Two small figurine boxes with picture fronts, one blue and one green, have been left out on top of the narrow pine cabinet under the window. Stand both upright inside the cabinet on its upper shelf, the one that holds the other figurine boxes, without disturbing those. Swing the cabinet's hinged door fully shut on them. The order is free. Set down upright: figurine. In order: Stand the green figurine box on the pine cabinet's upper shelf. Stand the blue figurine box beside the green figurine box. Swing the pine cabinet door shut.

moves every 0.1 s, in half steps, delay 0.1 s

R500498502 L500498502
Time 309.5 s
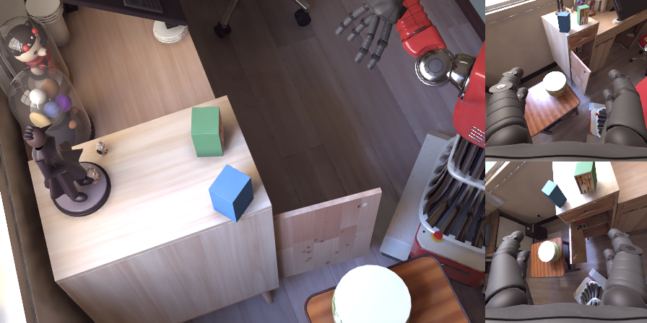C561 R541828502443567452478543588126t518426647i518574647m482574647r482426647e561841592 L636837405413548515524512596126t518574647i518426647m482426647r482574647e726879382

R500502500 L500502500
R500514498e488518492 L500516498e498520496
R498530496e478538484 L500532496e494536490
R498544494502500500500e476552482 L496546496502500498500e494548488
R498550498e478556484 L498550498e496552488
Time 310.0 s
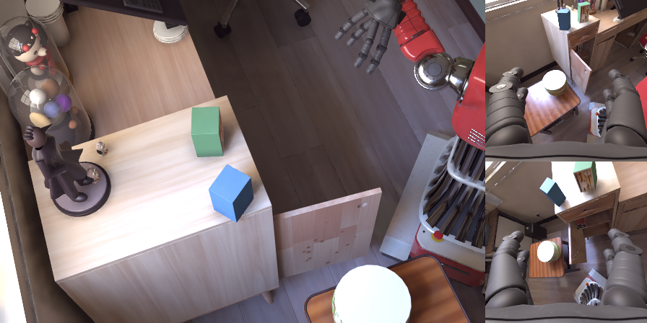C561 R541835501444568453478542588126t518426647i518574647m482574647r482426647e557847589 L636844404414548516524511597126t518574647i518426647m482426647r482574647e725886380

R500548502e480556486 L500548502e498552488
R500542502e484552486 L500542500e496546488
R502536500e488548486 L500536500e494540488
R502536502e488548486 L502536502e494542486
R500538502e486550486 L502538504e494542486
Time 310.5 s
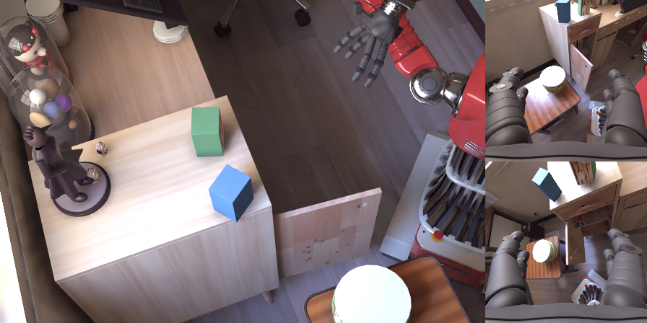C561 R541847501443568453478542588126t518426647i518574647m482574647r482426647e552862585 L636857404414548516524511597126t518574647i518426647m482426647r482574647e724898377

R500536502e488548486 L502534504e492538486
R502536504e486550486 L502534504e492538486
R504532506e488548484 L502528506e490534486
R504516508498500500500e492536486 L502514506498500502500e490520488
Re494518492 L504500506
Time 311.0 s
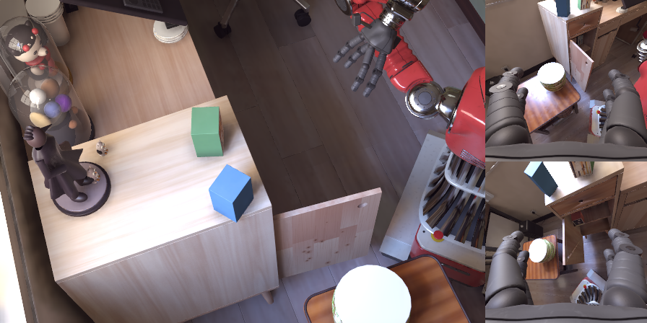C561 R541856502443568453478543588126t518426647i518574647m482574647r482426647e549874581 L636865405414548515523511597126t518574647i518426647m482426647r482574647e722907373

hold
hold
hold
R500500500 L500500500
R494500500t500503500i500498500m500498500r500502500
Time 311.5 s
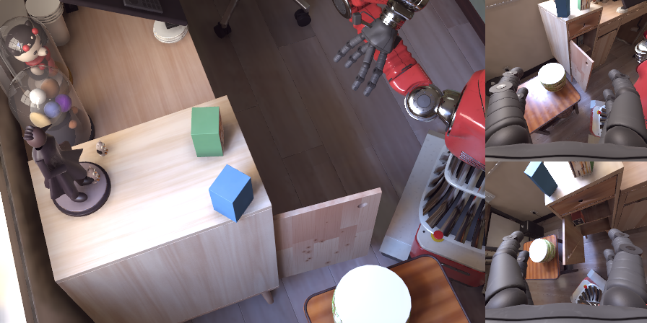C561 R541855502443567452478543587126t518426647i518574647m482574647r482426647e549874581 L636865405413548515523512597126t518574647i518426647m482426647r482574647e722907373

R476500494504502502500t500506500i500494500m500494500r500506500e510494504
R454502485510506502500t500509500i500491500m500491500r500509500e526484510
R432504481512508504500t500508500i500493500m500493500r500507500e528476506
R416508475514510504500t500507502i500490503m500490503r500510503e506476490
R404510471516510506500t500496500i500501500m500501500r500499500
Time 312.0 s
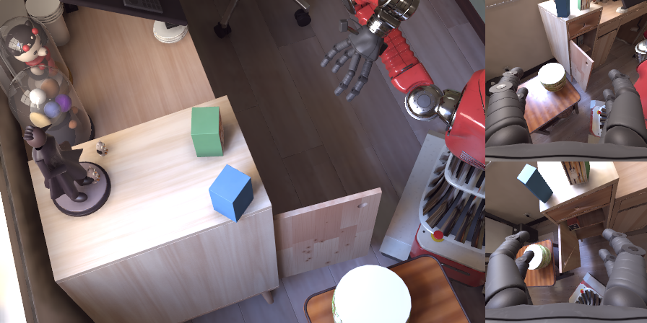C561 R527857498440570462482535592110t518437647i518563647m482563647r482437647e553870581 L636865405413548515523512597126t518574647i518426647m482426647r482574647e722907373

R402508469518510506500t500498499i500499499m500499499r500501499
R400506471518512506500t500501499
R400508469518512508500t500504499i500498499m500498499r500502499
R402510469518510508500t500515502i500480502m500480502r500520502
R400508469518510506500t500501500i500500499m500500499r500500499
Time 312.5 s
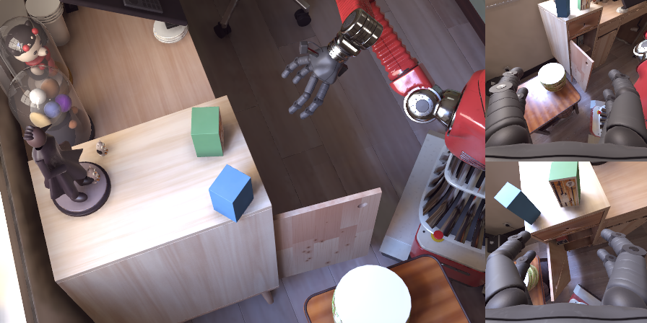C561 R501860490433572480489518598102t518440647i518558647m482558647r482442647e546862571 L636865405413548515523512597126t518574647i518426647m482426647r482574647e722907373

R400508469518512506500i500503499m500503499r500497499
R402508469516512508500
R410506473514510508500
R428504479512508506500
R448502483510504504500
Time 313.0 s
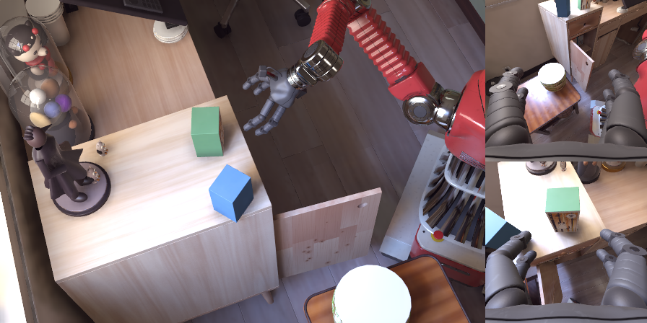C561 R478862484430571496498504600106t518438647i518561646m482561646r482439646e542854559 L636865405413548515523512597126t518574647i518426647m482426647r482574647e722907373

R466502490506502504500
R484498496
hold
hold
hold
hold
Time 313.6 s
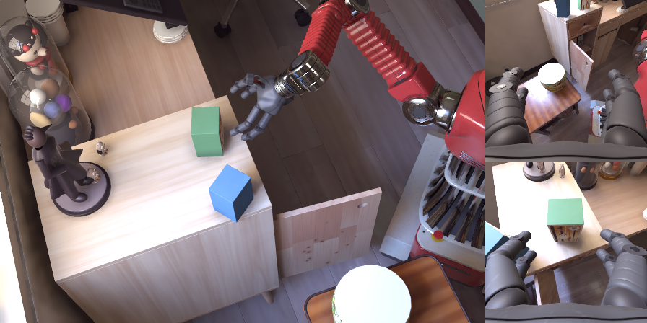C561 R471863482428569500500500600106t518438647i518561646m482561646r482439646e540851554 L636865405413548515523512597126t518574647i518426647m482426647r482574647e722907373

hold
R502496504
hold
hold
R502496502
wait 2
R490510502
R478526500
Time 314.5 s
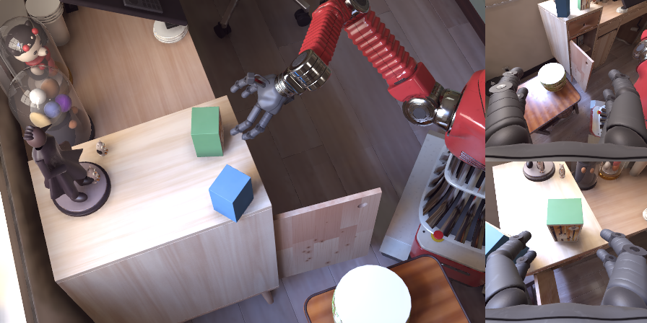C561 R472863482428569500499500600106t518438647i518561646m482561646r482439646e540852554 L636865405413548515523512597126t518574647i518426647m482426647r482574647e722907373

R464542500
R456550499
R456552501
R458546501t500502500i500498500m500498500r500502500
R466538502t500506500i500495500m500495500r500505500
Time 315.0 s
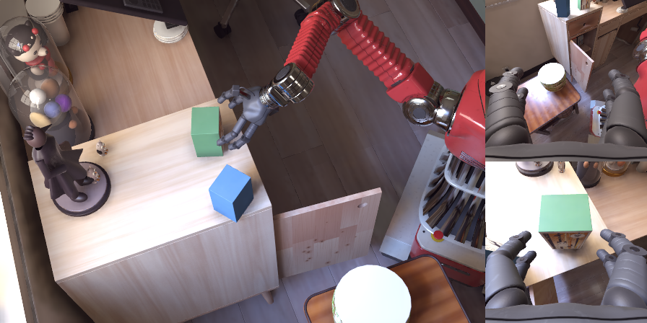C561 R461875481428570500500500600106t518438647i518561646m482561646r482439646e535857554 L636865405413548515523512597126t518574647i518426647m482426647r482574647e722907373

R470530500i500494500m500494500r500506500
R476524500
R478518502
R486512502t500501500
Ri500494501m500494501r500506501
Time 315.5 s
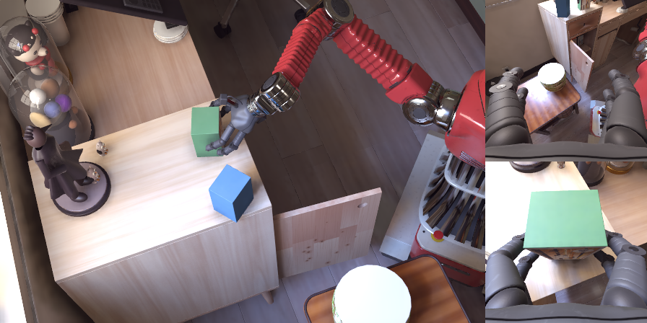C561 R454883481428570500500500600095t518444647i518555646m482555646r482445646e530862553 L636865405413548515523512597126t518574647i518426647m482426647r482574647e722907373

Rt500498500i500499500m500499500r500501500
Rt500501500i500499500m500499500r500501500
Rt500505500i500498500m500498500r500502500
Ri500495500m500495500r500505500
Rt500505500
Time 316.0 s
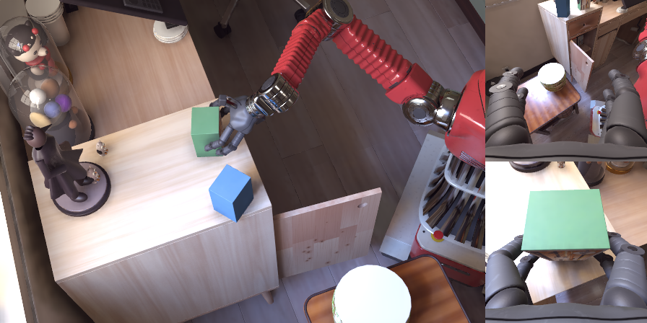C561 R454883481428569500500500600087t518448647i518551647m482551647r482449647e530862553 L636865405413548515523512597126t518574647i518426647m482426647r482574647e722907373

Rt500503500i500495500m500495500r500505500
Rt500503500i500495500m500495500r500505500
Ri500495500m500495500r500505500
Rt500503500i500500499m500500499r500501500
Rt500503500i500501500m500501500r500499500
Rt500504500r500500499
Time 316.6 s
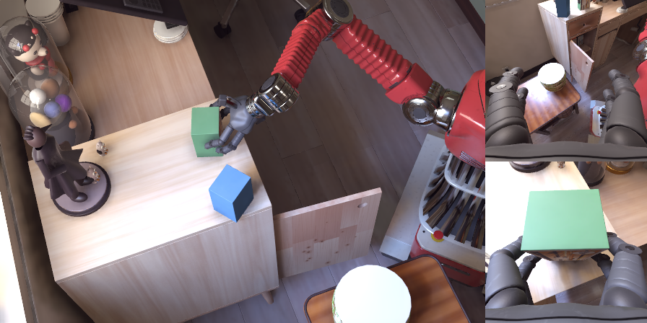C561 R454883481428569500500500600078t518453647i518547646m482547646r482453647e530862553 L636865405413548515523512597126t518574647i518426647m482426647r482574647e722907373

Ri500491500m500491500r500508500
Rt500510500i500480499m500480499r500518499
Rt500517498i500471496m500471496r500527497
R502484502t500518498r500528496
R502468502
R502458502
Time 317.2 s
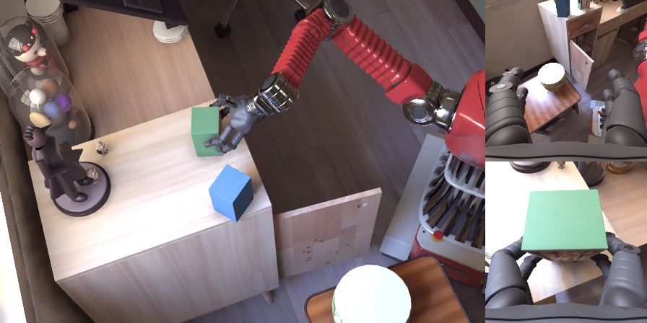C561 R454881481428569500499500600072t518455647i518544647m482544647r482455646e531861553 L636865405413548515523512597126t518574647i518426647m482426647r482574647e722907373

R502462502
R500474502
hold
hold
hold
R520496508500498498500
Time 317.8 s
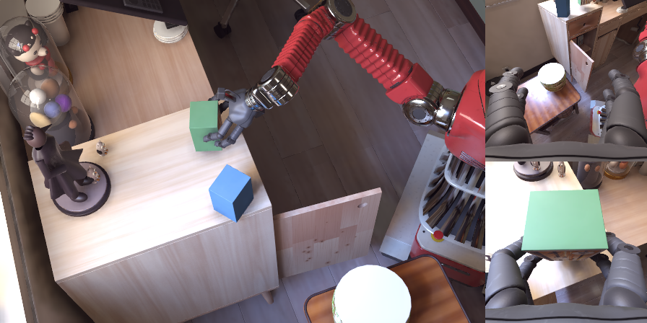C561 R454876481428569500499500600072t518455647i518544647m482544647r482455646e532859552 L636865405413548515523512597126t518574647i518426647m482426647r482574647e722907373

R542496519500496496500
R566492527500494494500
R582492533500494492500
R592494537500494490500
R594498539500494490500
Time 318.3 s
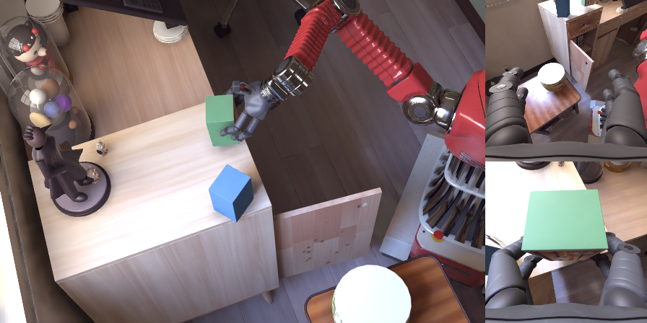C561 R469875487431573496495500600072t518455647i518544647m482544647r482455646e537861562 L636865405413548515523512597126t518574647i518426647m482426647r482574647e722907373

R592508537502494490500
R588522535502494490500
R574546531502494490500
R556568527500494490500
R536584516500496492500
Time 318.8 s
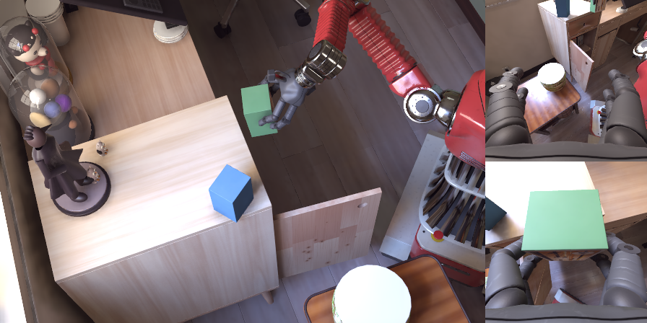C561 R489881495437577494490500599072t518455647i518544647m482544647r482455646e543867572 L636865405413548515524512597126t518574647i518426647m482426647r482574647e722907373

R518592508502498492500
R506598504
R500602504500500496500
R500602504500498496500
R500604504500498496500
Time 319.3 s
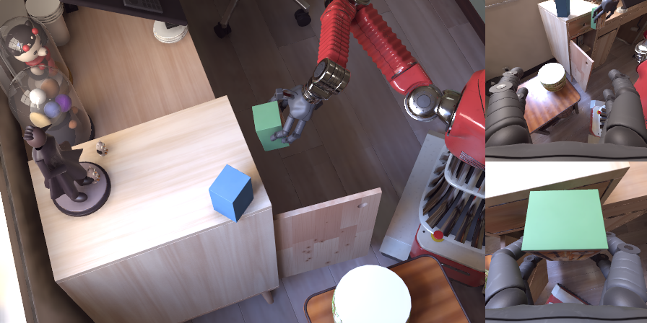C561 R493909497441581493487500599072t518455647i518544647m482544647r482455646e546879581 L636865405413548515523512597126t518574647i518426647m482426647r482574647e722907373

R500602504500500496500
R500600504500500496500
R498602502e492514500
R496604502500498498500e486516496
R494602500500498502500e480512492
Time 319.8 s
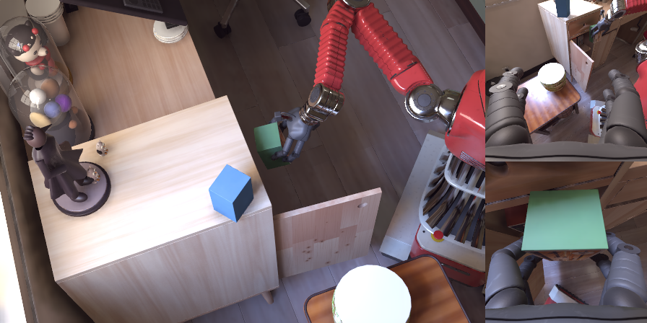C561 R493938498444583493487500599072t518455647i518544647m482544647r482455646e545882581 L636865405413548515523512597126t518574647i518426647m482426647r482574647e722907373

R494604500500498504500e476512488
R492600498498500506500e468518480
R488600498498500510500e462526476
R488592496498500512500
R488582496498500512500
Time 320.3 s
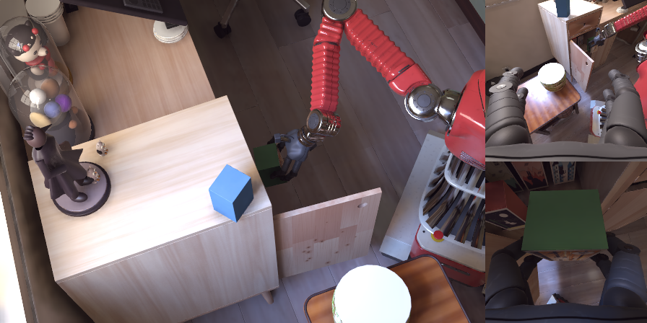C561 R490963497441580491486500599072t518455647i518544647m482544647r482455646e538886578 L636865405413548515523512597126t518574647i518426647m482426647r482574647e722907373

R490558498500500508500
R494540500500500506500
R496518500
hold
hold
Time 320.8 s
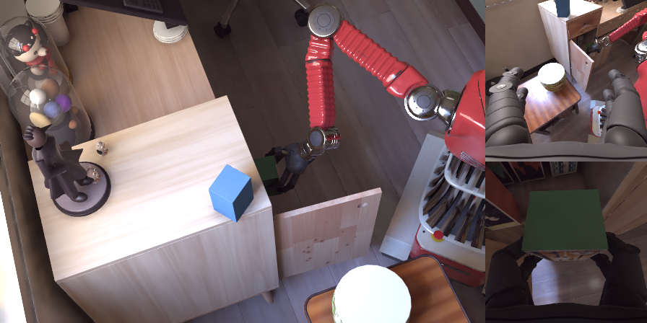C561 R488978496435576491486500599072t518455647i518544647m482544647r482455646e531891572 L636865405413548515523512597126t518574647i518426647m482426647r482574647e722907373

hold
hold
hold
R500496500
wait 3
R482496498500500502500
R460498496500500504500
R444500495498500506500
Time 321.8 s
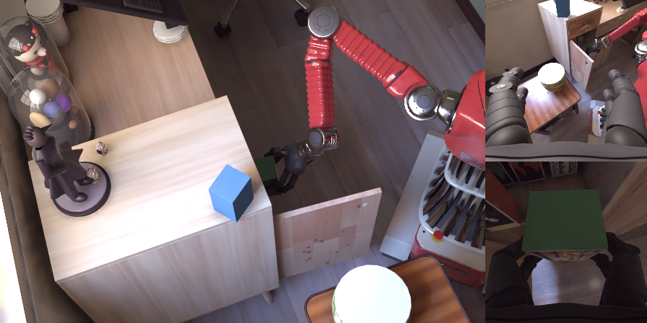C561 R485978496435575491486500599072t518455647i518544647m482544647r482455646e530892571 L636865405413548515523512597126t518574647i518426647m482426647r482574647e722907373

R436500493498500508500
R432500493498500508500
R432500491500500506500
R436498493500500506500
R442500493498500506500e486518486
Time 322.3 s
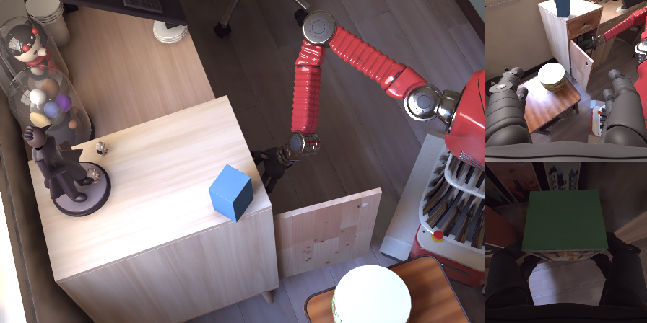C561 R467979493431571491486499599072t518455647i518544647m482544647r482455646e525895567 L636865405413548515523512597126t518574647i518426647m482426647r482574647e722907373

R448498493e490518492
R452498493
R454498495
R454498495
R456498495
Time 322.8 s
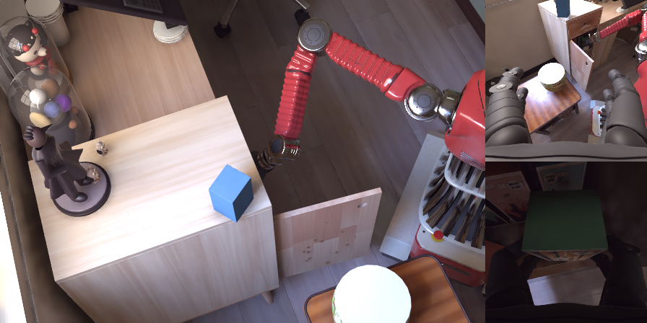C561 R455980492429570490486500599072t518455647i518544647m482544647r482455646e523898564 L636865405413548515523512597126t518574647i518426647m482426647r482574647e722907373

R458498493
R464500496
R476502498
R486506500
R494508502t500513499i500481498m500481498r500520498
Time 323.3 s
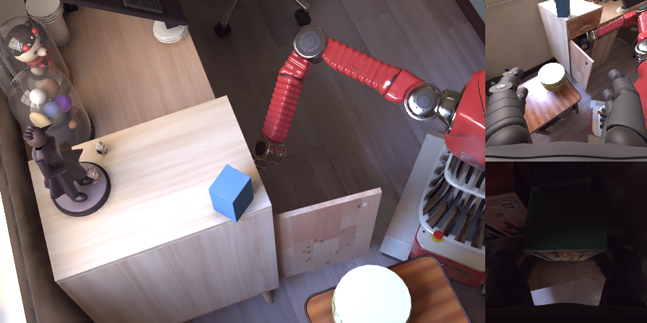C561 R444981490429570490486500599072t518455647i518544647m482544647r482455646e520901560 L636865405413548515523512597126t518574647i518426647m482426647r482574647e722907373

R500506500t500504500i500493500m500493500r500507500
Rt500499500i500501500m500501500r500499500
hold
Rt500499500
Ri500499500m500499500r500499500
Rt500497500i500502500m500502500r500498500
Rt500495500i500505500m500505500r500495500
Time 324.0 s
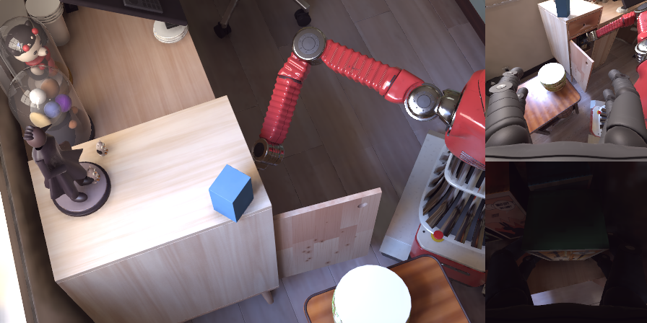C561 R444982490429570490486500599078t518452647i518547647m482547647r482452646e519901559 L636865405413548515523512597126t518574647i518426647m482426647r482574647e722907373

Ri500506500m500506500
Rt500498500i500503500m500503500r500498500
hold
Rt500501500
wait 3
R520496504
R546494509500500498500
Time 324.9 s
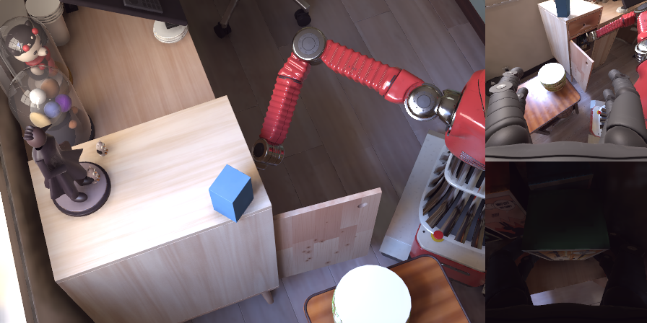C561 R445983490429570490486500599086t518449647i518551647m482551647r482449646e520901560 L636865405413548515523512597126t518574647i518426647m482426647r482574647e722907373

R572492513502500496500
R590492515502500494500
R600492515500500494500
R604490515500500494500e528482532
R596486513502500494500
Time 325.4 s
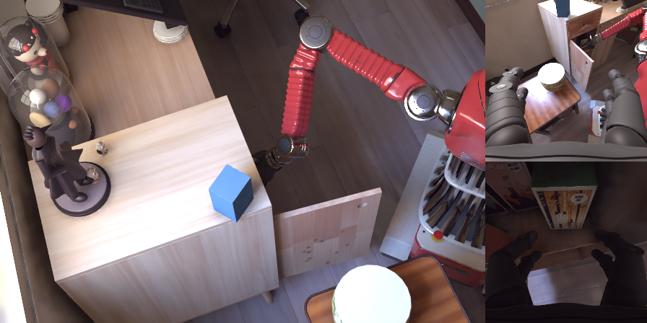C561 R469981494432573490486500599086t518449647i518551647m482551647r482449646e526895568 L636865405413548515523512597126t518574647i518426647m482426647r482574647e722907373

R582482509502498494500
R570466505502496492500
R558446499500494494500
R538428492500490494500
R522418486502488494500e532476524
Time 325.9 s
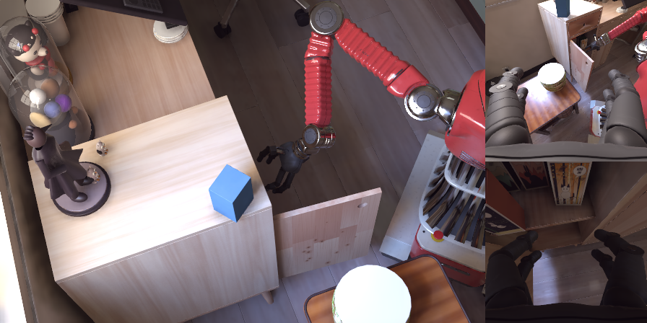C561 R485972494436576488482500598086t518449647i518551647m482551647r482449646e532890573 L636865405413548515523512597126t518574647i518426647m482426647r482574647e722907373

R514406482502488494500e530480522
R512396480500486496500e532478520
R512390478500484496500e528480516
R512392478500484496500e520486512
R510392480500484496500e514492508
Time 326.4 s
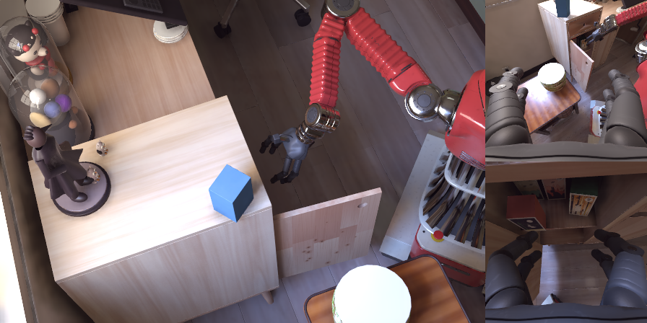C561 R489946489441579482469499595086t518449647i518551647m482551647r482449646e540884578 L636865405413548515523512597126t518574647i518426647m482426647r482574647e722907373

R510392480500484496500t500498500i500502500m500502500r500498500e506496502
R508390478500482498500t500494500i500505500m500505500r500495500e498498498
R508390476500482500500e488500492
R508390478498482502500e484502488
R506394478498482502500t500499500
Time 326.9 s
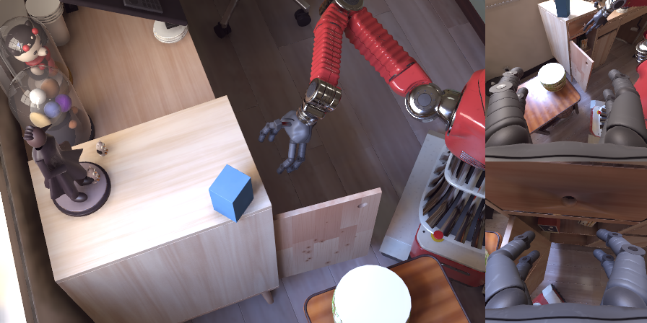C561 R492914482447580472453500588096t518444647i518556647m482556647r482444647e540883578 L636865405413548515523512597126t518574647i518426647m482426647r482574647e722907373

R506392478498480502500
R506392478498480504500
R504392478496480504500
R504394478496480504500
R498392472496478504500
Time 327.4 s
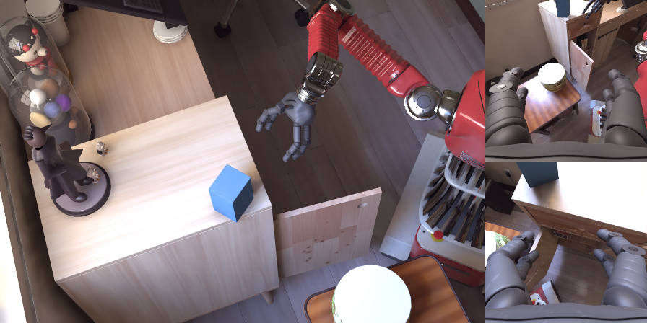C561 R494886475451578460437500578096t518443647i518556647m482556647r482444646e532881570 L636865405413548515523512597126t518574647i518426647m482426647r482574647e722907373

R488398464496478506500
R471408454494476506500
R455422445492476508500
R445444443492478508500
R443460445490480508500
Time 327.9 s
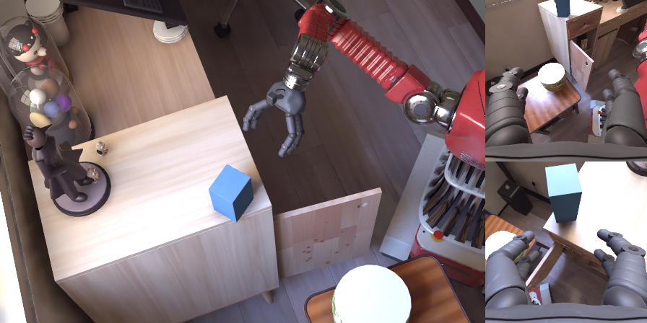C561 R486864462458573447422500563097t518443647i518556647m482556647r482444646e528869557 L636865405413548515523512597126t518574647i518426647m482426647r482574647e722907373

R451476457492484506500
R466486472494490506500
R484492486496496504500
hold
R498498502
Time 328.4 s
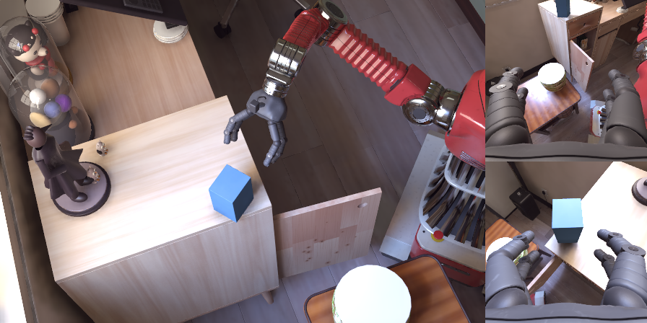C561 R478861455460570441417500556097t518443647i518556647m482556647r482444646e527866552 L636865405413548515523512597126t518574647i518426647m482426647r482574647e722907373

hold
R500500500
R494512492
R486526484
R478544474500498500500
